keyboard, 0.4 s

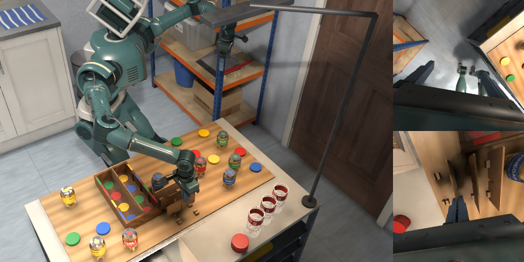R 1 1219 973, 1 100 0, -58 1 81, 2. L 175 1039 1671, 0 100 0, -32 0 -95, 110. Base. Camera 1292, 2 67 75, 100 -4 0

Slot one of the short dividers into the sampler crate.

R> a6 r71 w3
